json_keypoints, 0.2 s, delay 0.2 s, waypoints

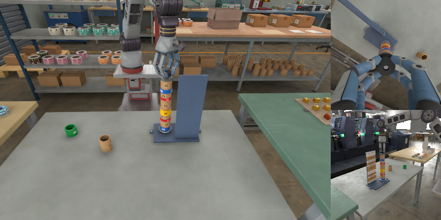R 900 218 1060, 0 -1 -100, 63 -78 1, 19, tips 19 -17 145, 18 18 145, -18 17 145, -18 -17 145. Base. Camera 1618 168 1368, -82 6 -57, 5 100 2
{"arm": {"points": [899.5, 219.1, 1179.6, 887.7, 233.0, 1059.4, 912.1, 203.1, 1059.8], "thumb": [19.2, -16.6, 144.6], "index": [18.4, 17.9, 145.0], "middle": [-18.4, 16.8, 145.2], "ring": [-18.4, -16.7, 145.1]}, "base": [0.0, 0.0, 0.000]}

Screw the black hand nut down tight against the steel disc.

{"arm": {"points": [901.0, 219.1, 1174.6, 899.6, 230.2, 1054.6, 902.9, 206.6, 1054.7], "thumb": [18.1, 8.7, 131.1], "index": [19.4, -19.7, 123.2], "middle": [-17.4, -20.3, 122.2], "ring": [-17.4, 21.6, 122.3]}, "base": [0.0, 0.6, 0.000]}
